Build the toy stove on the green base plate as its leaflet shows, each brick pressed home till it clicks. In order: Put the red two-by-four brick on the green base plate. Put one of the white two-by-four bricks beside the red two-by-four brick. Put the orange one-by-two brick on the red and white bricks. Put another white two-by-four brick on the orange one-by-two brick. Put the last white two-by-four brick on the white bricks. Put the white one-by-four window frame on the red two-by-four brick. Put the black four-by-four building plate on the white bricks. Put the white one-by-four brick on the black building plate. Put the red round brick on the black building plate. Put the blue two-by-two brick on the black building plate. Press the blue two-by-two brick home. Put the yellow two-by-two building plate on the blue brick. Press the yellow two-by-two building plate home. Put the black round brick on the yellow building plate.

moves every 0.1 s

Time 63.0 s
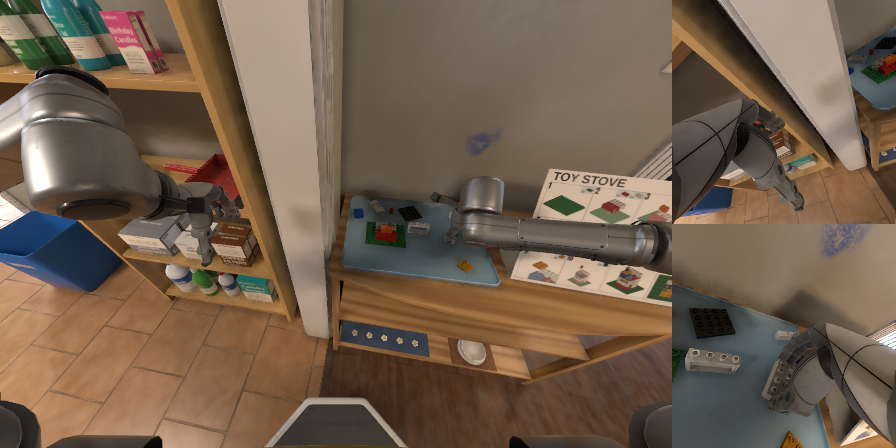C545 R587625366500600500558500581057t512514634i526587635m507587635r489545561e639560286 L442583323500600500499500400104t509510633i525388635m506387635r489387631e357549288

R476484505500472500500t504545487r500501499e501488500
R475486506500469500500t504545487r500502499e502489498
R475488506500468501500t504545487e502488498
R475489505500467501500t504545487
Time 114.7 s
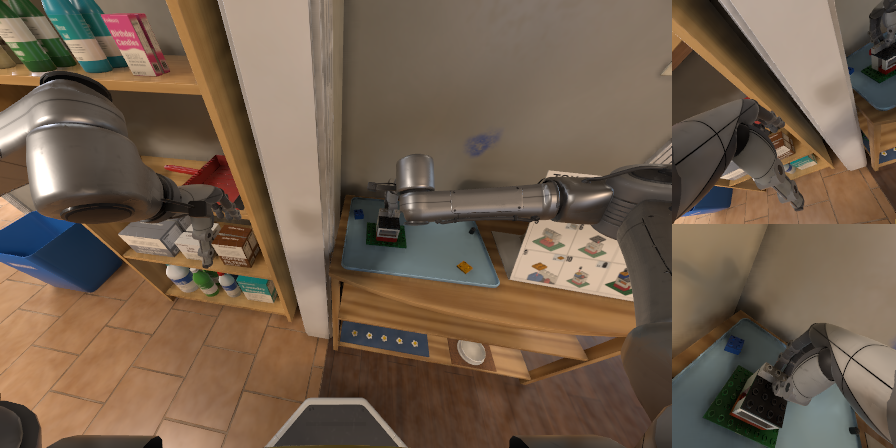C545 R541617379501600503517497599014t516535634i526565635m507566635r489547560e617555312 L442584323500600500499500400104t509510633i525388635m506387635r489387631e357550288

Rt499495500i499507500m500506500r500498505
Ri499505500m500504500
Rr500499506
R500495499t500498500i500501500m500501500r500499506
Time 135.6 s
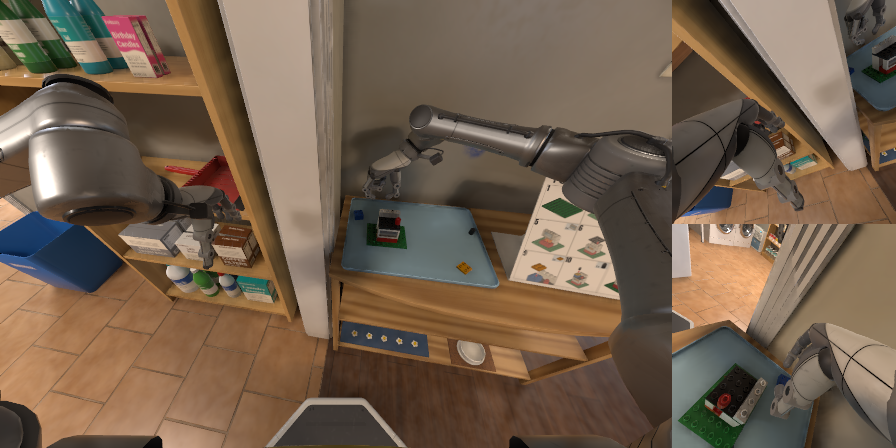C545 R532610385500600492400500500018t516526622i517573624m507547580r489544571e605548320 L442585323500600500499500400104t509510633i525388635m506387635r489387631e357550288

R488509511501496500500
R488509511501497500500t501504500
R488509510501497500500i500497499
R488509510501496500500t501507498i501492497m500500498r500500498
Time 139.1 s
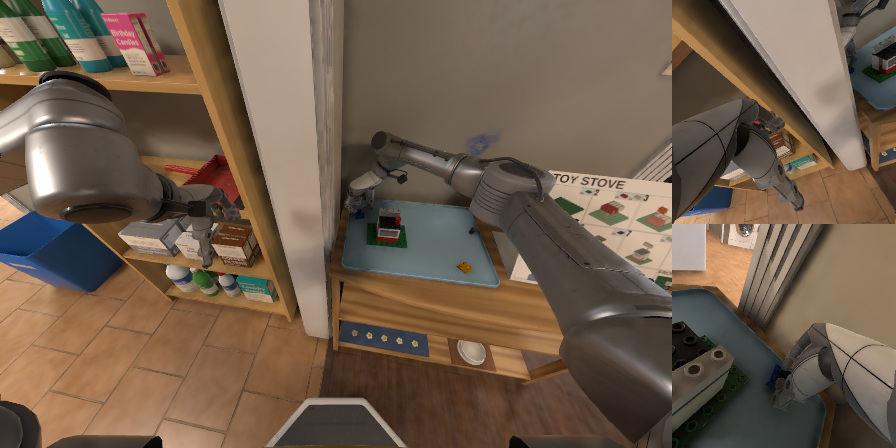C545 R520635397501600493401500488005t517535622i518566623m507547577r489543569e578564330 L442584323500600500499500400104t509510633i525388635m506387635r489387631e357550288

Rt501508497i501493497m500500497r500500497
Rt500508498m500500497r500500497
R501498498t500508498m500500497r500500497
R501495498t500508498m500500497r500501497
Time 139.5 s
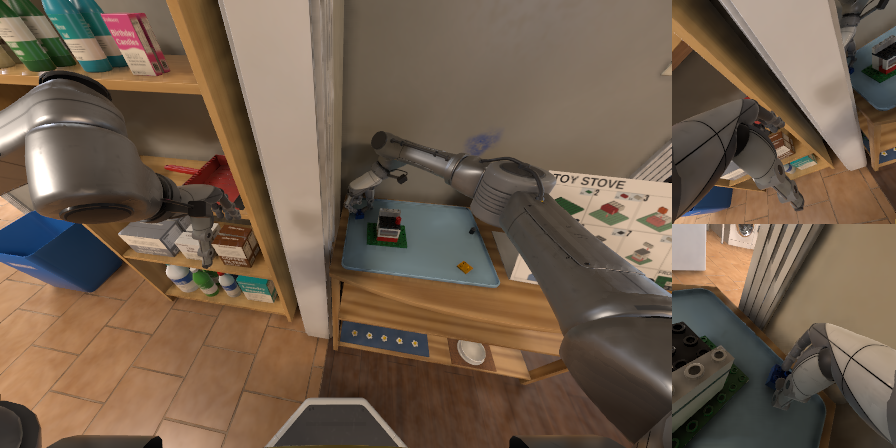C545 R520634397501600493401500488005t517535622i518566623m507547573r489544565e578564330 L442584323500600500499500400104t509510633i525388635m506387635r489387631e357550288

R501489499t500507498i501494498m500500497r500501497
R501482498t500504499i500496499m500500497r500501497
R502476496t500503499i500497499m500501498r500501499
R503471494500501500500m500501500
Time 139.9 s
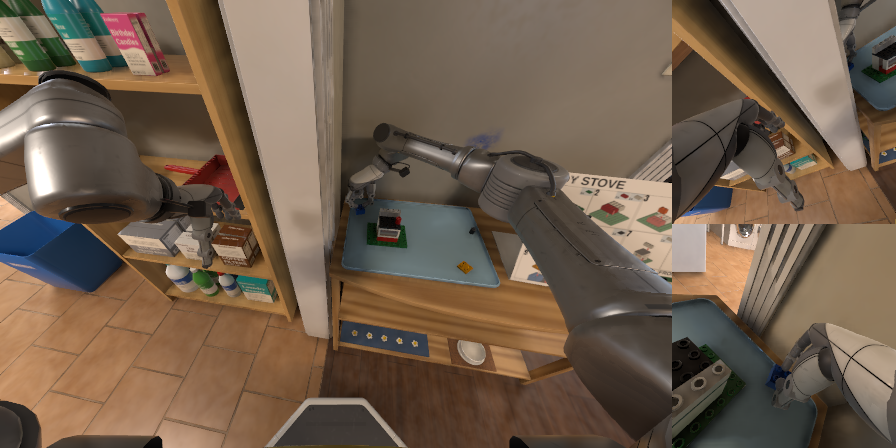C545 R520627396501600493401500488005t517535623i518566624m507548570r489545562e581561329 L442584323500600500499500400104t509510633i525388635m506387635r489387631e357549288

R507467489500502500500r500500501e520480496
R511463483500504500500m500500502r500500501e530475492
R517462475500507500500t500504499r500500501e542474486 Le500501502
R522464466500510501500t500505498i501496498e551475479
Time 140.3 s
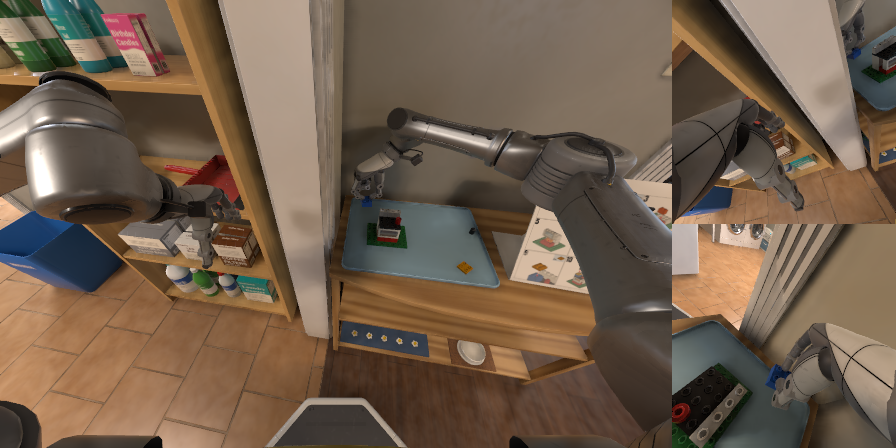C545 R525613388501600494400501495005t517535623i518566624m507548572r489545563e594551325 L442584323500600500499500400104t509510633i525388635m506387635r489387631e357550287

R526473459499512501500t500505498i501495498m500500499r500501499e554477472
R528485455499513501500t500506498i501494498m500500497r500501498e552481468
R525500460499511501500t500507498i501493497
R518514471499507501500t500508498i501492497m500501498r500500498
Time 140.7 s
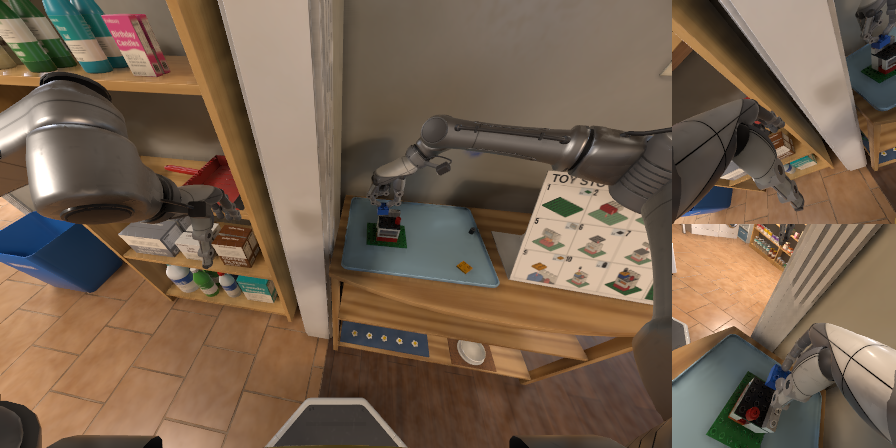C545 R534609373499600494401500512005t517535622i518566624m507548569r489546561e616542313 L442584323500600500499500400104t509510633i525388635m506387635r489387631e357550288

R510520484499504500500t500508497m500501499
R504518494t500508497
R501510498499500500500t500505498i501495498m500500499r500501500
R500503499t500503499i501497498m500500501r500500501
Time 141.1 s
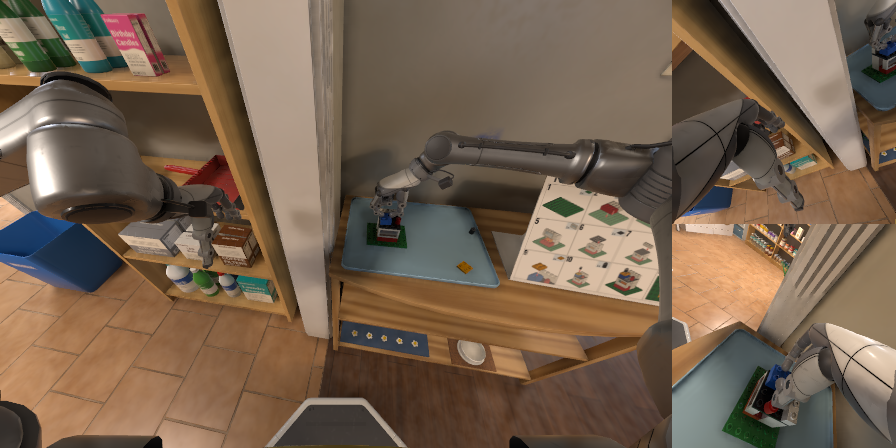C545 R536615370499600493401500514006t517535622i518566624m507549568r489546560e619545310 L442584323500600500499500400104t509510633i525388635m506387635r489387631e357550288

Rt500503499m500499502r500499502
Rt500503499m500499503r500499502
Rt500503499r500499502
R500500499501501501500
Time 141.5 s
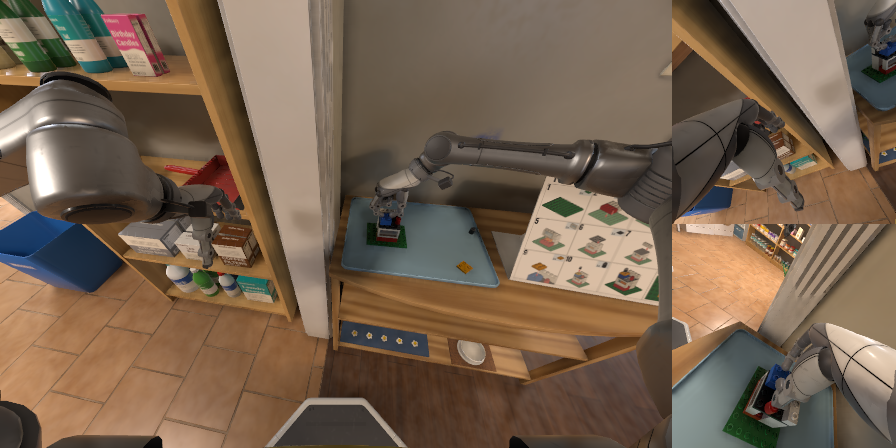C545 R536615370499600493401500514006t517535622i519566623m507548571r489545563e619545310 L442584323500600500499500400104t509510633i525388635m506387635r489387631e357550288

R500501498503504501500
R501501497503504501500
R501500497502502501500
R500501499
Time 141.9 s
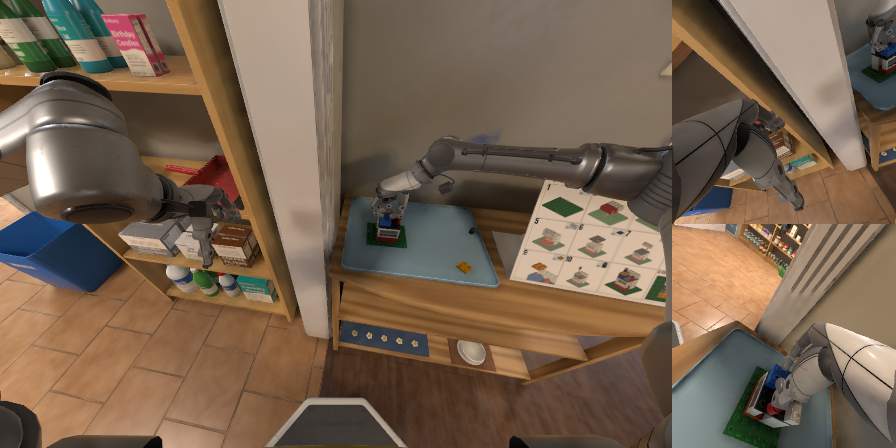C545 R536615370498600496402498518006t517535622i519566623m507548571r489545563e621545308 L442584323500600500499500400104t509510633i525388635m506387635r489387631e357550288

R500502499
R500502499
R500502499
R500503499
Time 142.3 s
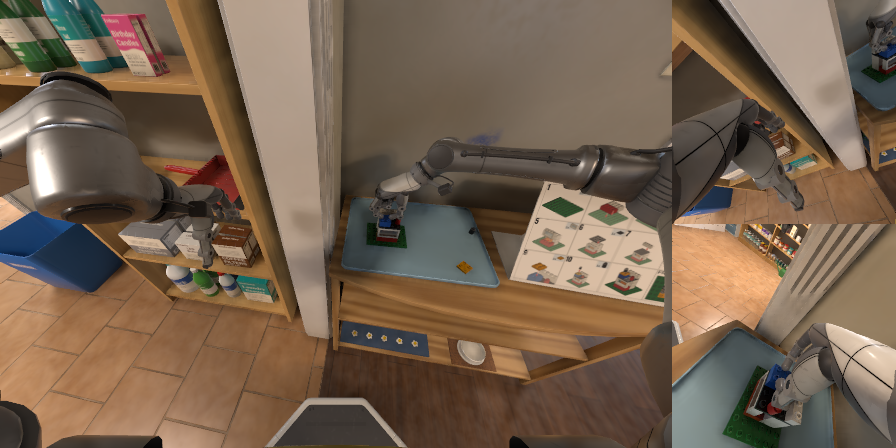C545 R536616370497600496402498518006t517535622i519566623m507548571r489545563e621546308 L442584323500600500499500400104t509510633i525388635m506387635r489387631e357550288

R500504499t500504499m500500501r500500501
R500505499t500505499i500496499
R501506499t500506499i500495499m500500499r500501499
R501506499i501494498m500501498r500501498
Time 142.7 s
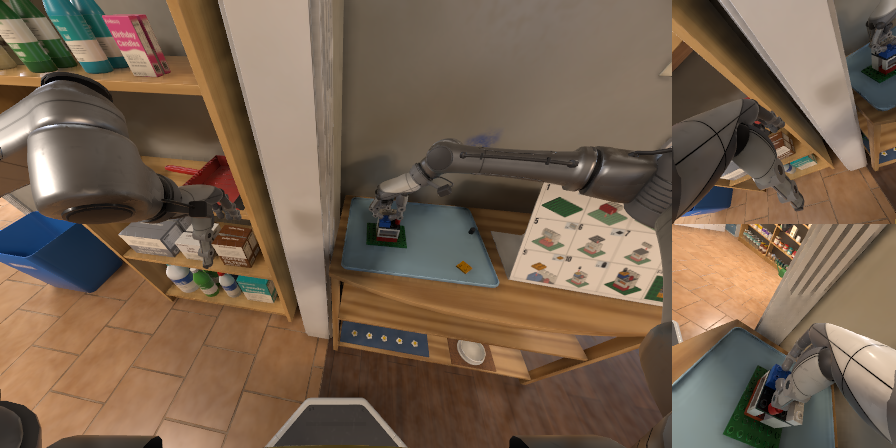C545 R536617370497600496402498517006t517535622i518566623m507548571r489546563e621546309 L442584324500600500499500400104t509510633i525388635m506387635r489387631e357550288

Rt500507498m500501497r500501497
Rt500508498i501493498
R501502499t500508498m500500498
Rt500508498
Rt500508498
R501502499
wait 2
R501500499t500504499i500496499
R501499499t500500499i500499500
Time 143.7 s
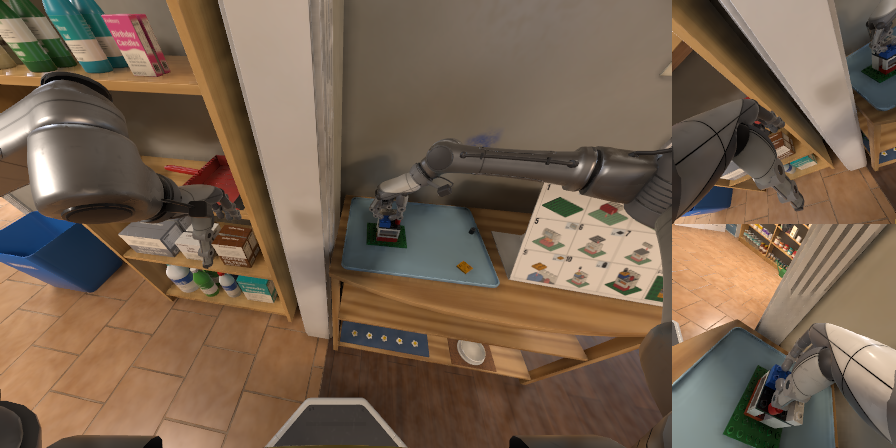C545 R536617370497600496402498517006t517535622i518565623m507548568r489546561e621546308 L442584323500600500499500400104t509510633i525388635m506387635r489387631e357550288

Rt500499500i500501500
Rt500499500
R500499499t500498500i500502500
R500498499i500502500
R500496499t499497500i499504500e497496503
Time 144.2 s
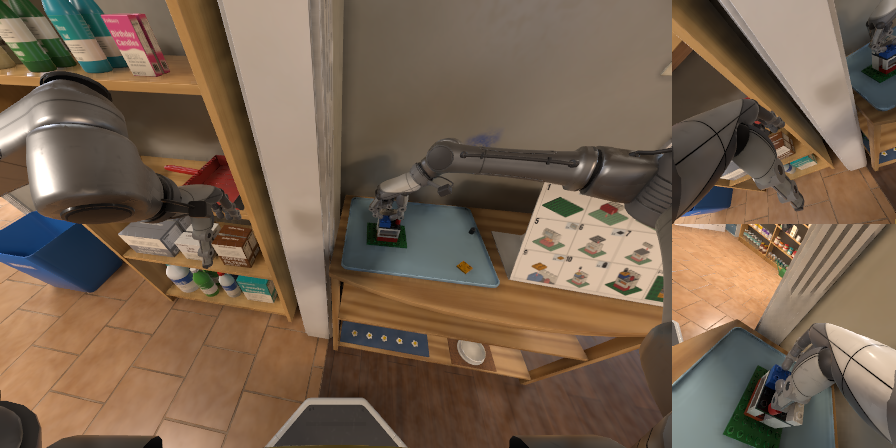C545 R536617370497600496402498518009t517532622i518568623m507548568r489546561e621546308 L442584323500600500499500400104t509510633i525388635m506387635r489387631e357550288

R500493499m500499505r500498504
R500489500m500498508r500498507
R500486500i500501500m500499509r500498507
R500486501502500499500i500501500m500500507r500499506
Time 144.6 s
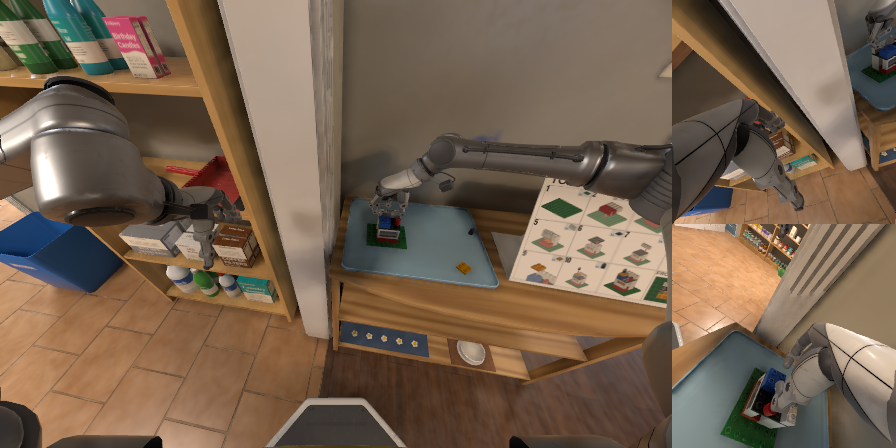C545 R536613370498600496402498518012t516531622i518571623m507547576r489544568e621544308 L442585323500600500499500400104t509510633i525388635m506387635r489387631e357550288

R500489500504500498500
R500493499503500498500
Rm500500501r500500501
Rm500500501
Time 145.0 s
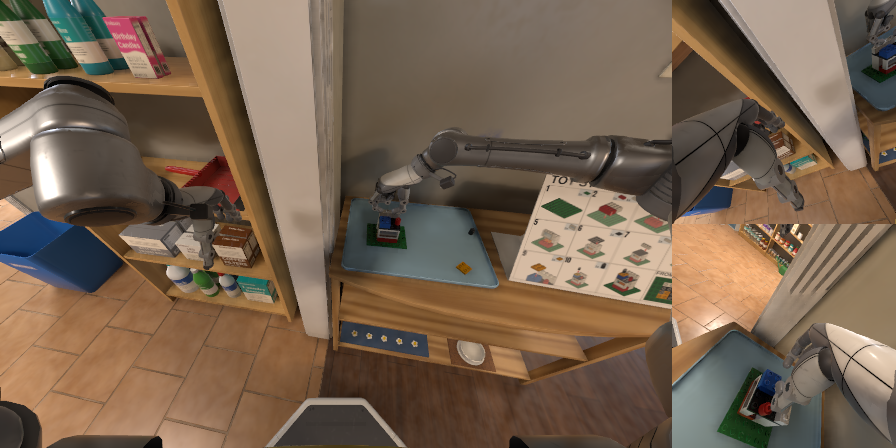C545 R536611370500600500402500518012t516531622i518571623m507547579r489543571e621542308 L442585323500600500499500400104t509510633i525388635m506387635r489387631e357550288

hold
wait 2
Rt500502501i500503501m500500502
Rt502514503i498523506m499500515r500499507
Rt507544499i501554501m497531549r498509536
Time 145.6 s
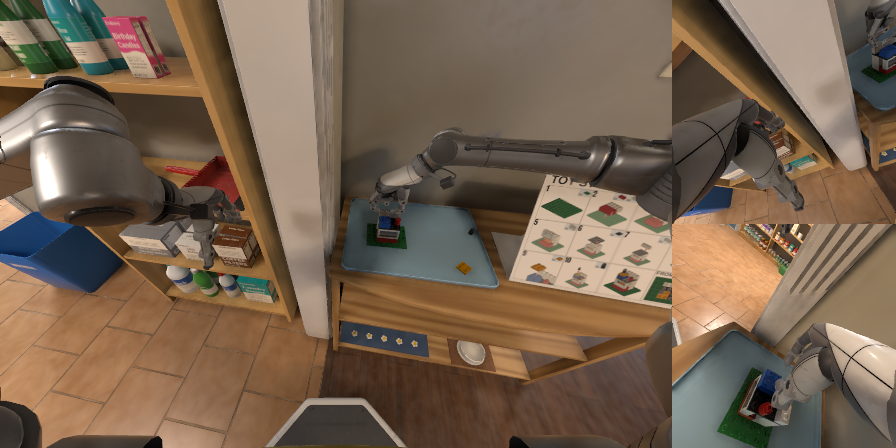C545 R536611370500600500402500517011t517538625i517586628m506546590r489542576e621542308 L442585323500600500499500400104t509510633i525388635m506387635r489387631e357550288

Rt511560488i507569487m497588547r495553558
Rt511556478i508556477m499610516r492601535
Rt508535478i509525485m501583485r492599500
Rt504515487i506510491r498558479
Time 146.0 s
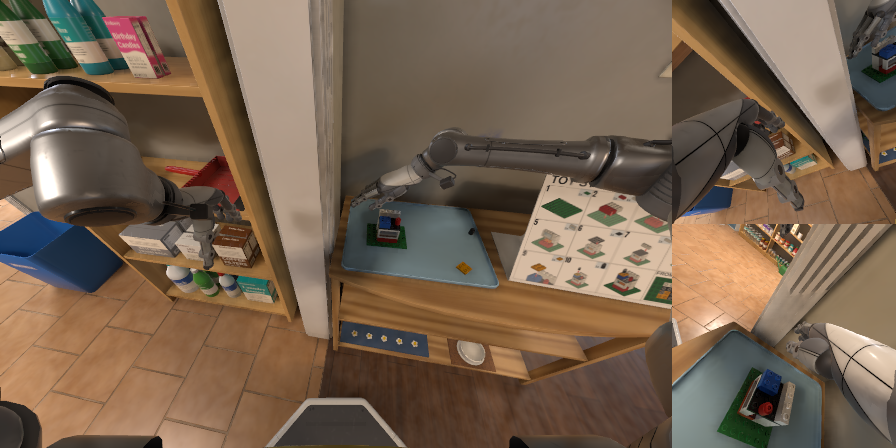C545 R536611370500600500402500517037t529598608i525650610m504653623r481634624e621542308 L442585323500600500499500400104t509510633i525388635m506387635r489387631e357550288

Ri503499501m500506494
Rt499494502i494477518m499477513r502494504
Rt497479500i490440530m499426516r503452519
Rt494460491i492415523m501397481r506406499
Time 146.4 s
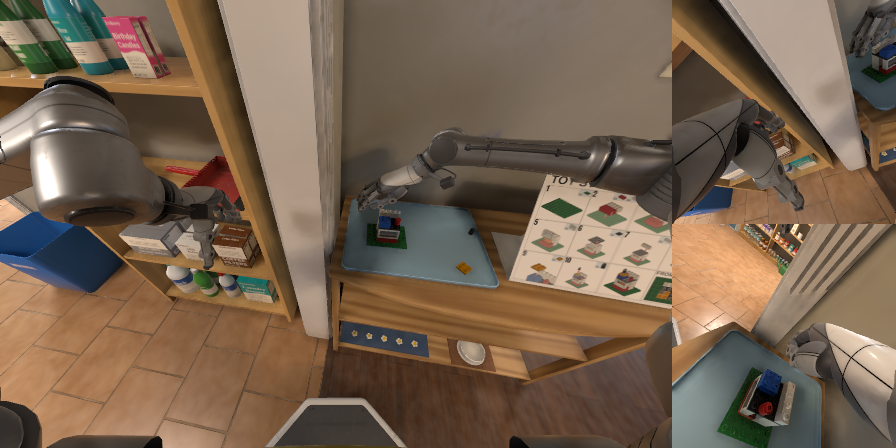C545 R536611370500600500402500518002t528591604i519612634m504608635r483620627e621542308 L442585323500600500499500400104t509510633i525388635m506387635r489387631e357550288

Rt494452483i498426507m503417452r507407458
Ri501458498m502462451r505444447
Rt499489487i501483497
Rt500498496i500496499m500499492
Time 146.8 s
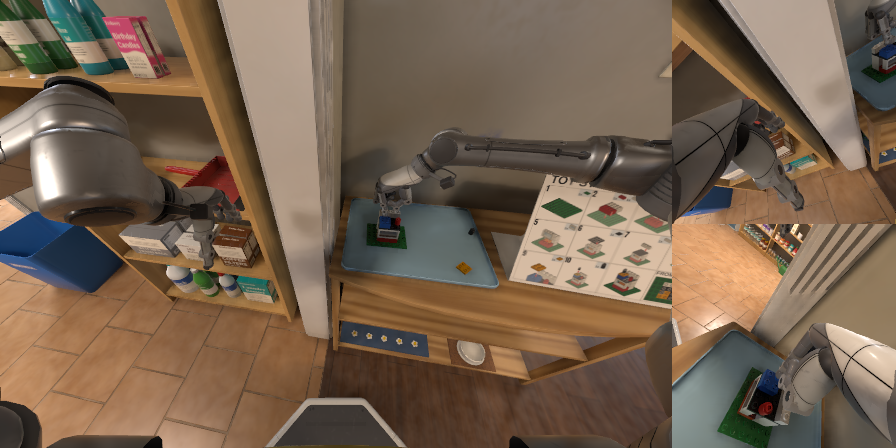C545 R536611370500600500402500518000t523550589i519555636m506547582r489543577e621542308 L442585323500600500499500400104t509510633i525388635m506387635r489387631e357550288

Rt500498499i500497499r500500494
R501501499r500501495
R503504499t500498498i500497499r500501496
R504506499
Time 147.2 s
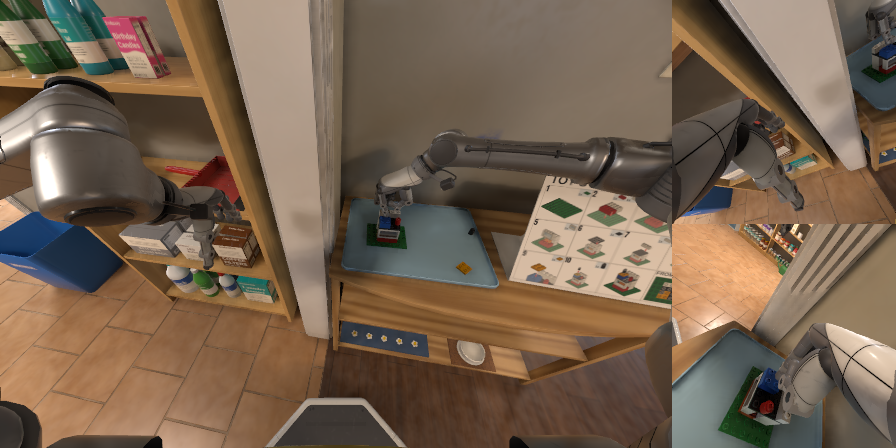C545 R537612370500600500402500518000t522548588i519552635m506547580r489543572e622543308 L442585323500600500499500400104t509510633i525388635m506387635r489387631e357550288

R502506500
R501507500
R500508499
R500509498
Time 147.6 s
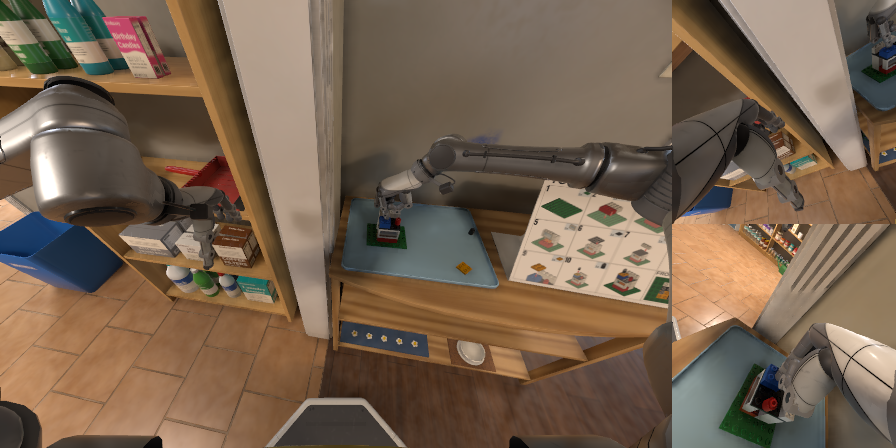C545 R537615371500600500402500517000t522548587i519551634m506547580r489544572e622544308 L442585323500600500499500400104t509510633i525388635m506387635r489387631e357550288

R500510498i500499500
R501511498
R502511498i500502501
R503508498
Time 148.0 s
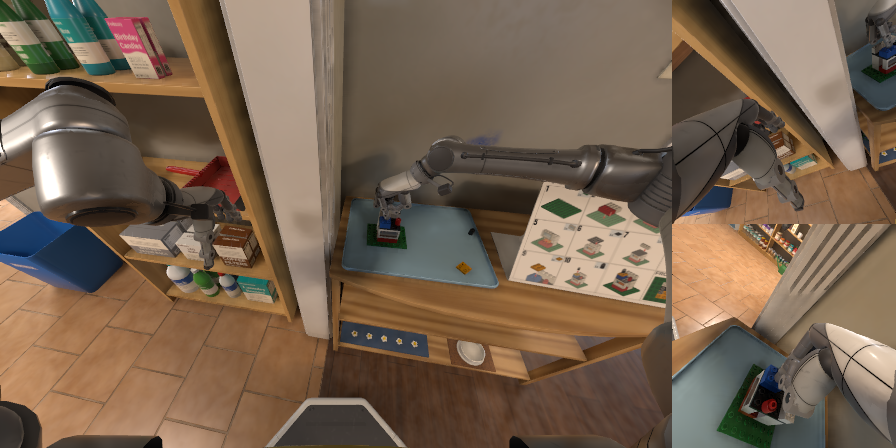C545 R537616372499600500402499518000t522547587i519548633m506547580r489544572e622545309 L442585324500600500499500400104t509510633i525388635m506387635r489387631e357551288

R503503497
R503499497i499505502
R502495497e499494500
R501490498i499503501
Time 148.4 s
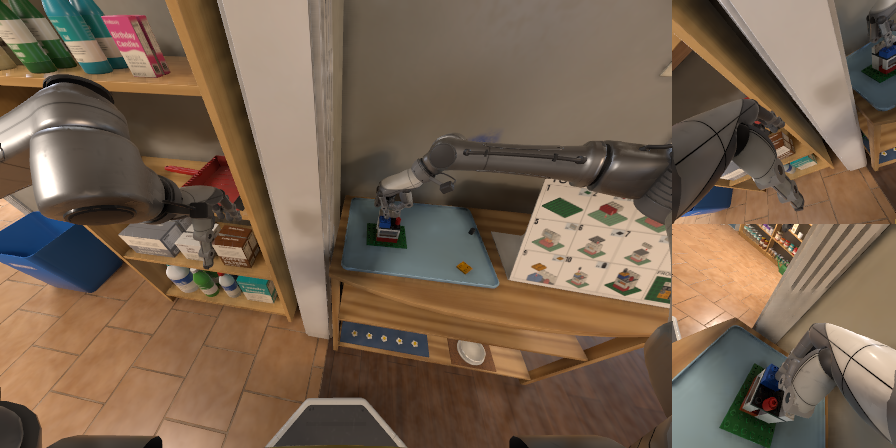C545 R537614370500600500402500517000t522547587i519552635m506547580r489544572e621543308 L442584323500600500499500400104t509510633i525388635m506387635r489387631e357550288

R500485498
R500486499i500501500
R500493499i500499500
hold
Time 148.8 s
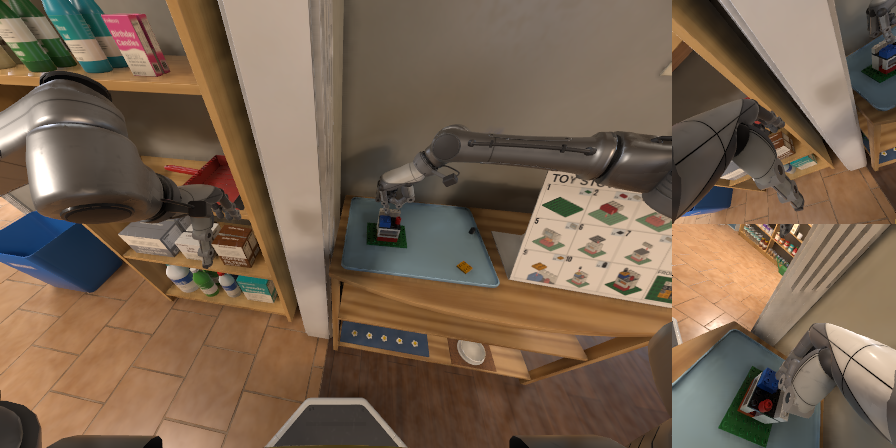C545 R537609371500600500402500518000t522547587i518553635m506547580r489544572e622541307 L442584323500600500499500400104t509510633i525388635m506387635r489387631e357550288

Ri500499500
hold
Rt500501502i500502501
Rt498499519i498517504
Rt493481541i497539504
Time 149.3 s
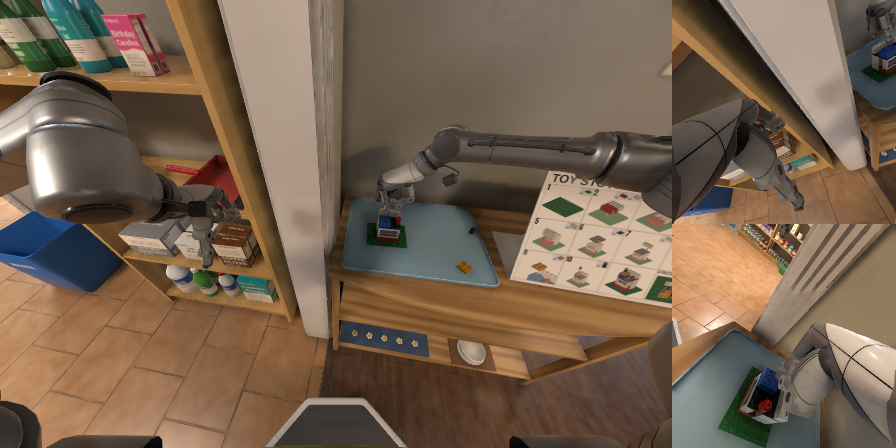C545 R537610371500600500402500517000t522548592i518556636m506547580r489544572e622541307 L442584323500600500499500400104t509510633i525388635m506387635r489387631e357550288

Rt489457544i498549501
Rt489446526i500542496
Rt493462507
Rt497482498
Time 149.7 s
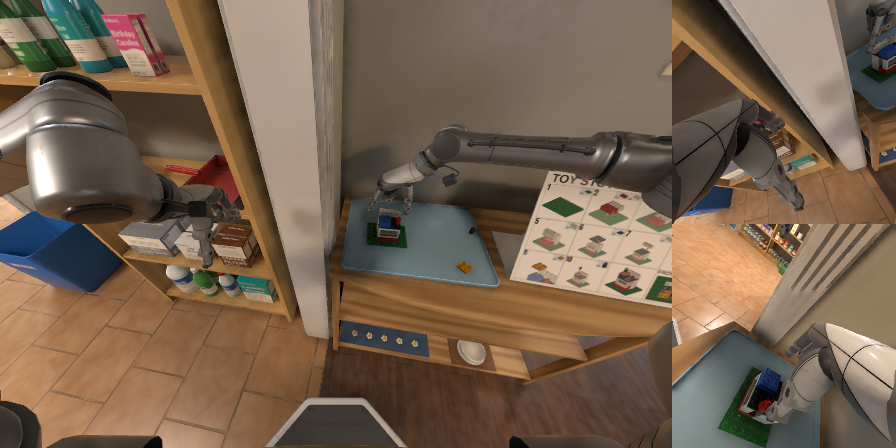C545 R537610371500600500402500518065t510497635i516609635m506547580r489544572e622541307 L442584323500600500499500400104t509510633i525388635m506387635r489387631e357550288

Rt499493499
hold
R502498498t501504500i500496501
R504494497501501500500t502509501i500493501
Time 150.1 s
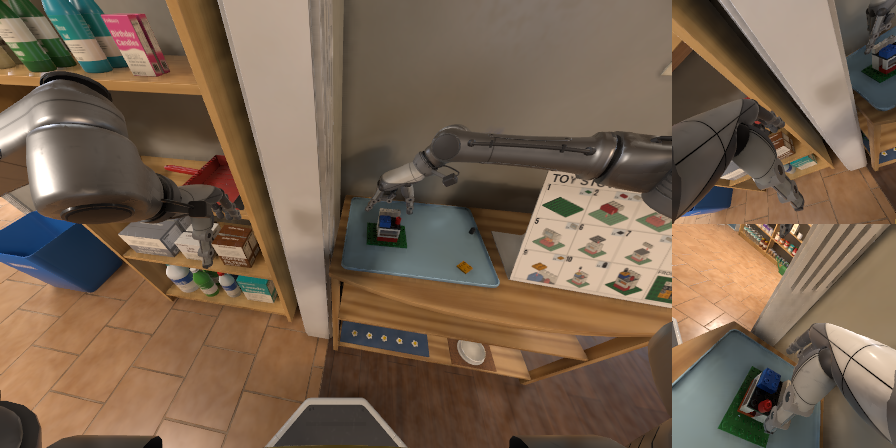C545 R537610371500600500402500517072t509491633i517611635m506547580r489544572e622540307 L442584323500600500499500400104t509510633i525388635m506387635r489387631e357550288

R508493495501503500500t502511501i500490501
R513494492500505500500t502511500i500490500
R519497488499507500500t502510498i500490499
R524499486499509500500t502510494i499490495
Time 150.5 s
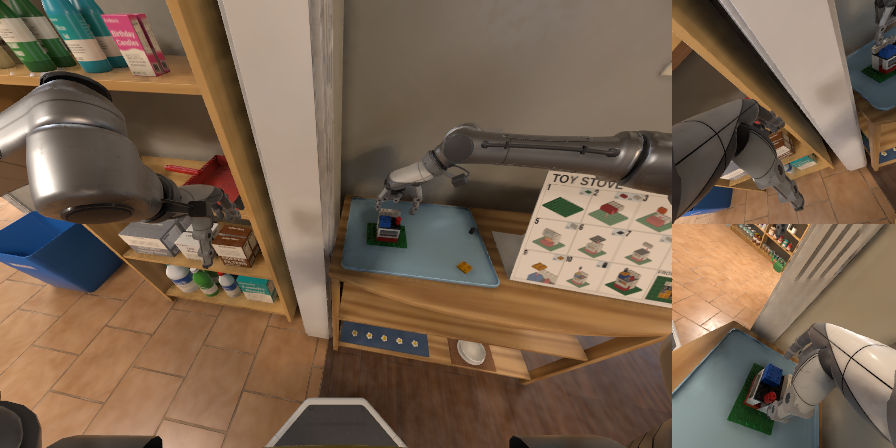C545 R542607368500600500403500524049t511506634i517597636m506547580r489544572e626538302 L442584323500600500499500400104t509510633i525388635m506387635r489387631e357550288

R527501485498511500500t503510491i500490492
R528503485497512501500t503510490i500490490
R527505485497512501500t502510494i500491493e516495478
R527505486497512501500t502509497i501490496e515495478
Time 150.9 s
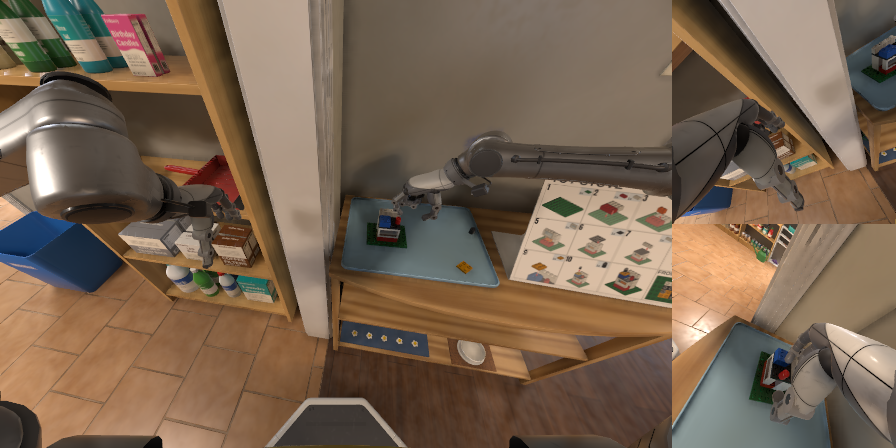C545 R553609362499600497408500540029t515520623i516583625m506547580r489544572e634536292 L442584323500600500499500400104t509510633i525388635m506387635r489387631e357550288

R526505486497512501500i501490498e513495479
R526506485498512501500i501491500
R526507485499512501500t500503500
R526508485500512501500t501503500i501495500
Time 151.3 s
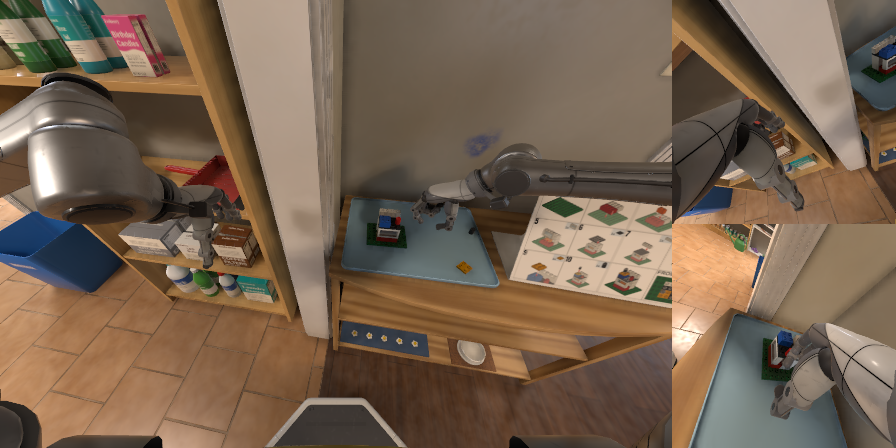C545 R564612356496600494416500555018t516525622i518573624m506547580r489544572e640534281 L442584323500600500499500400104t509510633i525388635m506387635r489387631e357550288

R525508485500511500500
R526509485500511500500t500504500
R526509486500512500500t501505500
R525509485500512500500
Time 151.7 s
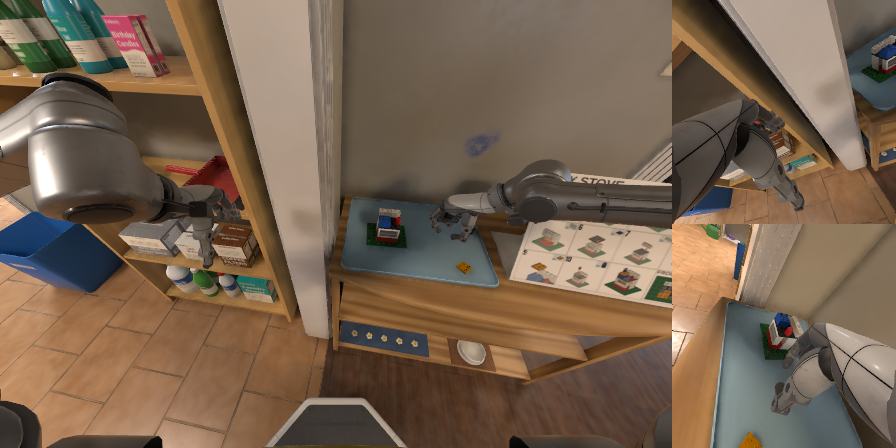C545 R575615351495600495427500568012t516530622i518570624m506547580r489544572e645534271 L442584323500600500499500400104t509510633i525388635m506387635r489387631e357550288

R525510485500511500500t500504499i500494498m500500499r500500499
R525511485500511500500t500501500i500499500m500501500
R524512486500511500500
R523513487500510500500
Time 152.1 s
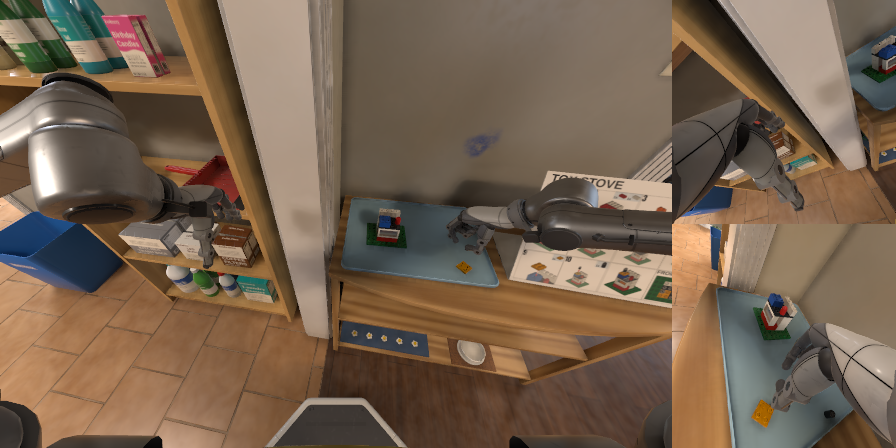C545 R585620345494600496439500579009t517533622i518568624m506547579r489544571e648533261 L442584324500600500499500400104t509510633i525388635m506387635r489387631e357550288

R521513488500508499500m500500501
R517513490500506499500r500500501
R511511492500504500500
R506509496
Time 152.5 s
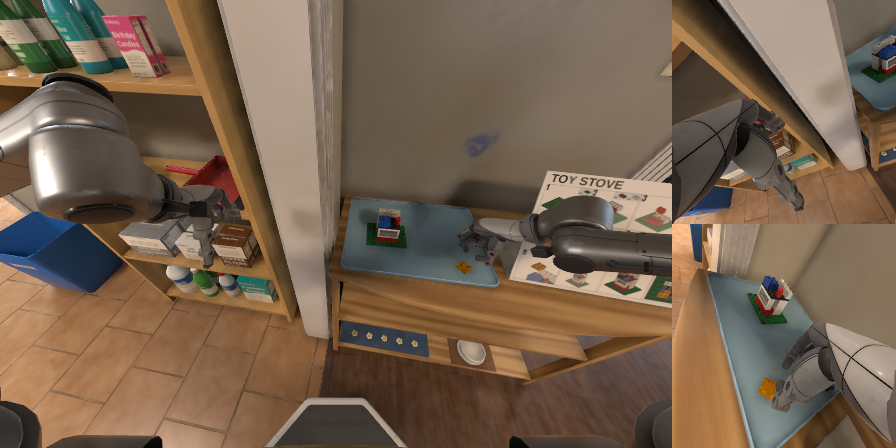C545 R592625341494600496446500584009t517533622i518569624m506547580r489543572e649534255 L442584324500600500499500400104t509510633i525388635m506387635r489387631e357550288

R503506498
hold
hold
hold
R499499499
